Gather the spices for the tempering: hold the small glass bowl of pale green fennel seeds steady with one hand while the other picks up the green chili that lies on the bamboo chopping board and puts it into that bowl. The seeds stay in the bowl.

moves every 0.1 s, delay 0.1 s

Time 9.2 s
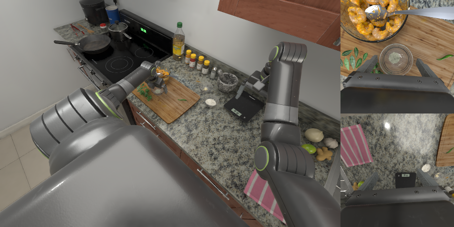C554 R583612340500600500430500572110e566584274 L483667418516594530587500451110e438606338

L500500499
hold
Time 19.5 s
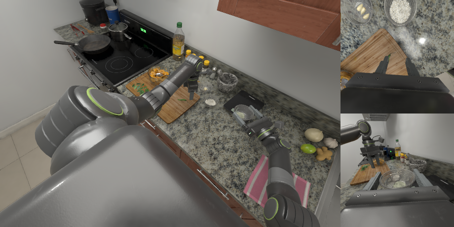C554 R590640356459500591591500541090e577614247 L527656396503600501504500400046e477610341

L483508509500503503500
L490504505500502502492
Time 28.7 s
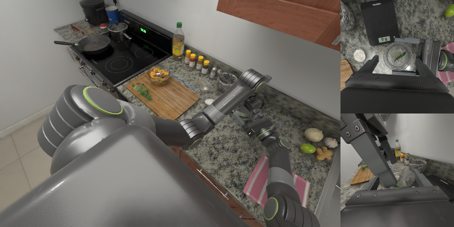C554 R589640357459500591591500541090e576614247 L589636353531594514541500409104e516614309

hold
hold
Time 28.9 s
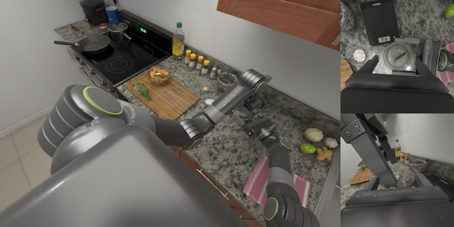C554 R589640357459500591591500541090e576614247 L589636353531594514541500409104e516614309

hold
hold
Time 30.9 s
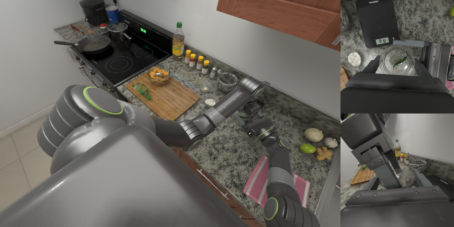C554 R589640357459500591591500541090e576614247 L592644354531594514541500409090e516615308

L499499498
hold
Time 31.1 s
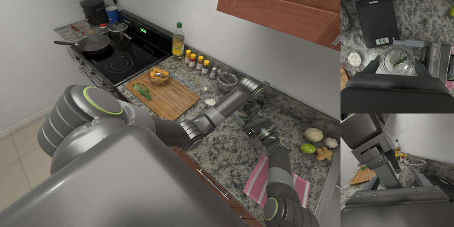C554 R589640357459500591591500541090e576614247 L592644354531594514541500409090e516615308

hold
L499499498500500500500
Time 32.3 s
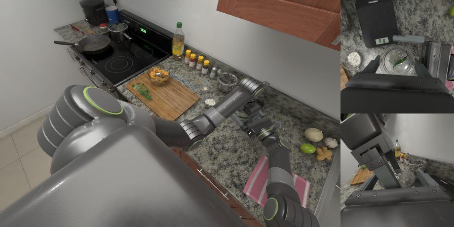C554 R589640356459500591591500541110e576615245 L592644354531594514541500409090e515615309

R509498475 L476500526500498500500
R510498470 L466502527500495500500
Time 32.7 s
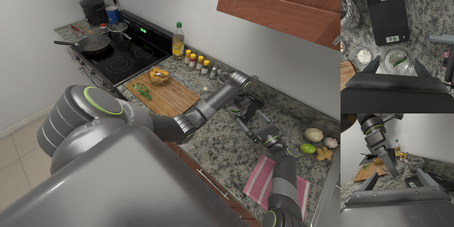C554 R594640345459501591591500541110e575622235 L580645366530594516546500411090e504617317

R507499482 L453504523501492500500
R504499487 L454504523500492500500
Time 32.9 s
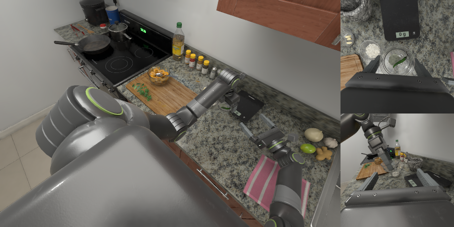C554 R596640341459501591591500541110e575623232 L570646372530594518551500414090e496620320

R502499493 L454504524500493500500
R500499497 L453504524500493500500
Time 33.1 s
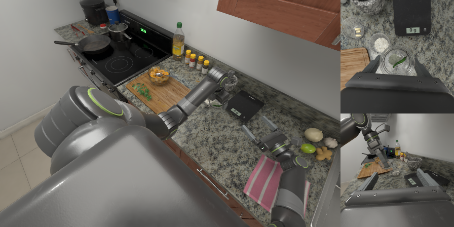C554 R597640338459500591591500541110e575624231 L560647377529594520556500417090e488621324

L453504523500492500500
L454503523500492500500
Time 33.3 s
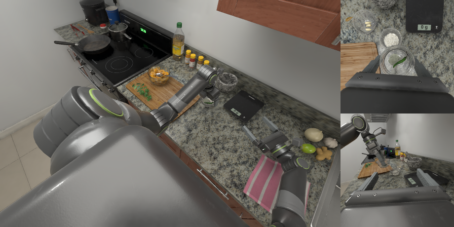C554 R598640338459500591591501541110e576624231 L549648383527594521561500421090e478621327

R499499498 L454503523500492500500
L454504523500492500500
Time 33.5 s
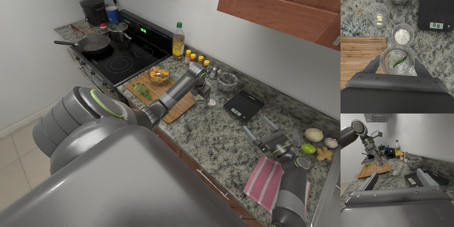C554 R598640338459500591591500541110e576624231 L539650388526594523566500425090e469619331

L454504522500492500500
L454503522500492500500
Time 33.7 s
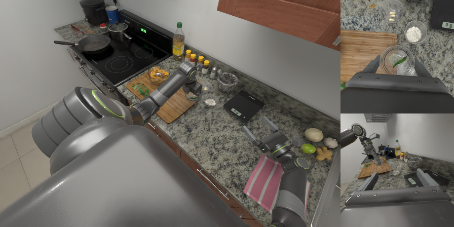C554 R598640338459500591591500541110e576624231 L529651394525594524570500429090e460617333

L454503522501492500500
L454504523501492501500
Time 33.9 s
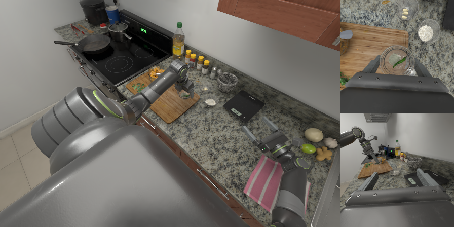C554 R598640338459500591591500541110e576624231 L519652399523594525574500433090e452614335

L454503523500492501500
L454503522500492500500
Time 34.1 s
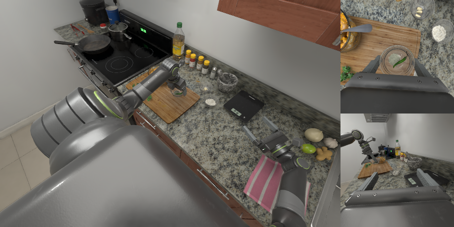C554 R598640338459500591591500541110e576624231 L509653405521594527579500438090e445611337

L453503522500492500500
L454503522501493500500
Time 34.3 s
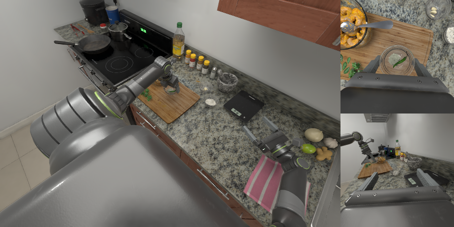C554 R598640338459500591591500541110e576624231 L498654410520594528582500443090e439607339

L462509519501494500500
L472516515500495500500
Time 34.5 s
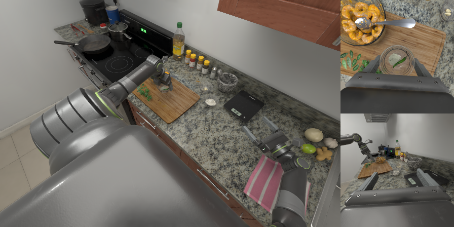C554 R598640338459500591591500541110e576624231 L488655415518594529585500447090e435604339

L485520509
L496521504
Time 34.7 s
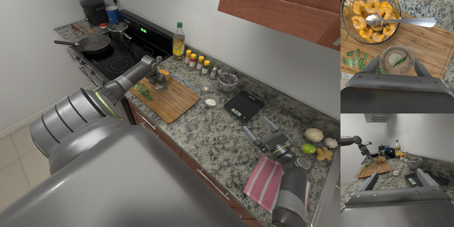C554 R598640338459500591591500541110e577624231 L483660419517594529587499450090e436604339

L500519500
L500513499
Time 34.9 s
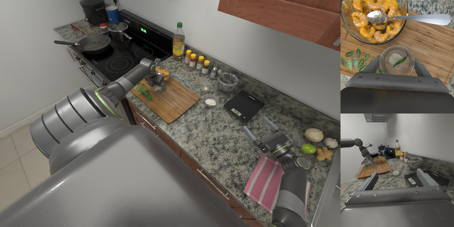C554 R598640338459500591591500541110e576624231 L483665419517594529587500450090e438606339

L500506498
hold
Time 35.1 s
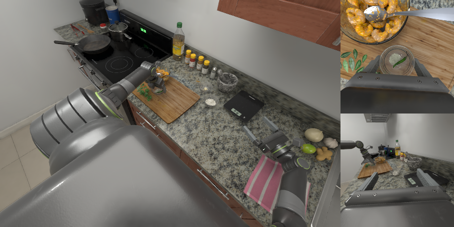C554 R598640338459500591591500541110e576624231 L483668420517594530587500450090e438607339

hold
hold
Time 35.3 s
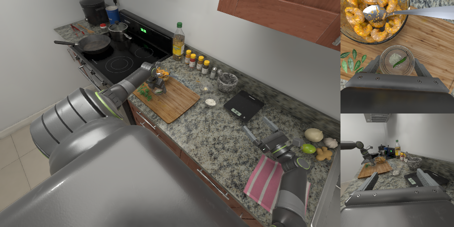C554 R598640338459500591591500541110e576624231 L483668420517594530587500450090e439607339

hold
hold
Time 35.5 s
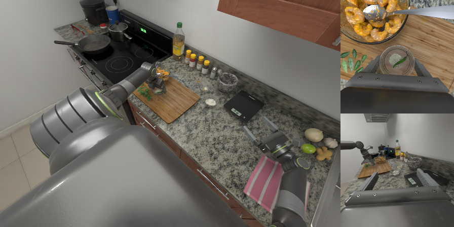C554 R598640338459500591591500541110e576624231 L483668420517594530587500450090e439607339

R500498498
R500498497
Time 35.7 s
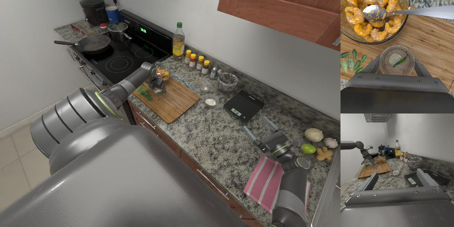C554 R598640338459500591591500541110e576624231 L483668420517594530587500450090e439607339

hold
hold
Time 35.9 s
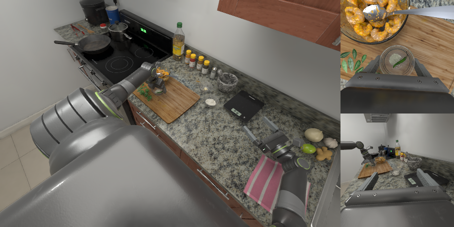C554 R598640338459500591591501541110e576624231 L483668420517594530587500450090e439607339

R500498498
hold
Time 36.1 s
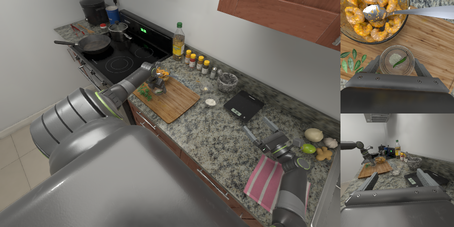C554 R598640338459500591591500541110e576624231 L483668420517594530587500450090e439607339

L500500498500499500520
hold
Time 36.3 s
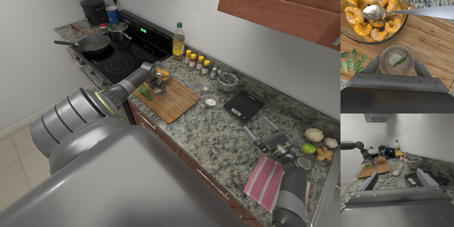C554 R598639338459500591591500541110e576624231 L483668420517594530587500451090e439607339

L500500498500500500500
hold
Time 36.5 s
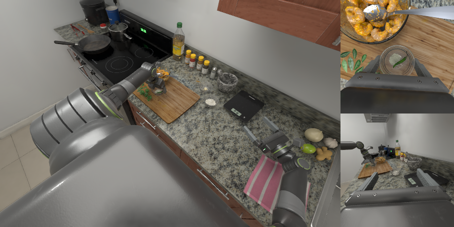C554 R598640338459500591591500541110e576624230 L483668420517594530587500451105e439607339

L500498499
hold
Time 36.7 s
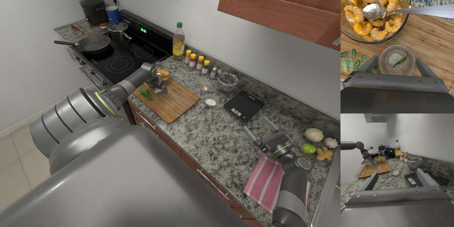C554 R598639338459500591591500541110e576624230 L483668420517594530587500451110e439607338

L499492497
L497482494
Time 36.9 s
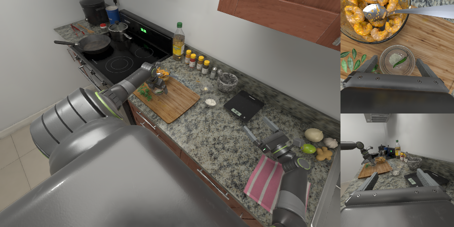C554 R598639338459500591591500541110e576624230 L483667419517594530587500451110e438606338

R499499498 L495472490
L494465487
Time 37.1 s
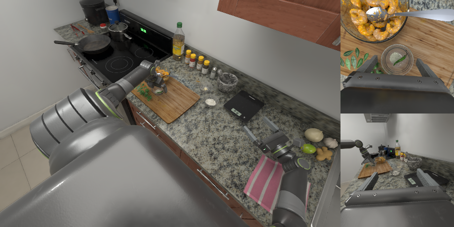C554 R598640338459500591591500541110e576624230 L481662418517594530587500451110e433604338

L493463487
L494467488
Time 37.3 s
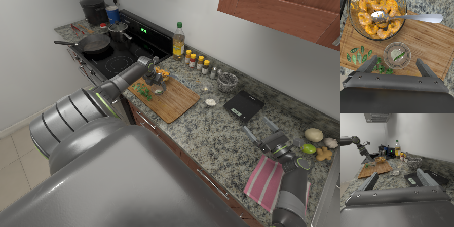C554 R598639338459500591591500541110e576624230 L480653415517594530587500451110e428600339

L496474490
L497481493
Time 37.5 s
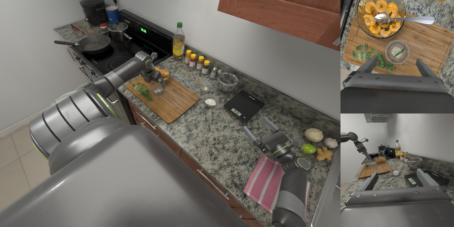C554 R598639338459500591591500541110e576624231 L479647413517594530587500451110e424597339

L498488495
hold
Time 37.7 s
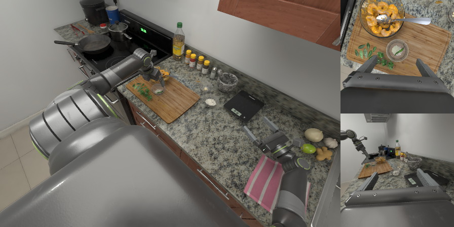C554 R598640338459500591591500541110e576624231 L479645412517594530587500451110e422595339

L500498498
hold
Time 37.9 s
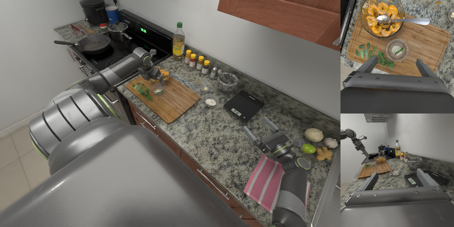C554 R598640338459500591591500541110e576624230 L479645412517594530587500451110e422594339

hold
hold
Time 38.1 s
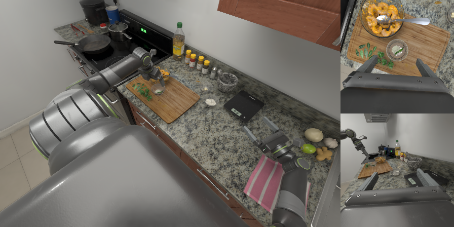C554 R598640338459500591591500541110e576624230 L479645412517594530587500451110e422594339

hold
hold
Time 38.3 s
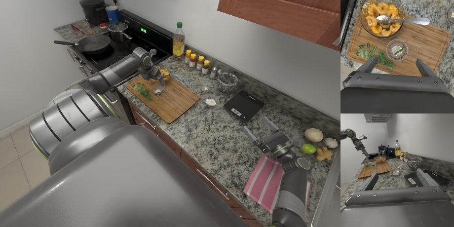C554 R598640338459500591591500541110e576624230 L479645412517594530587500451110e422594339

hold
hold
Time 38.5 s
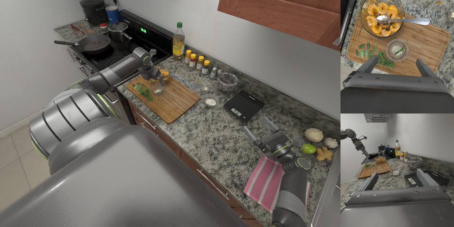C554 R598640338459500591591500541110e576624230 L479645412517594530587500451110e422594339

done
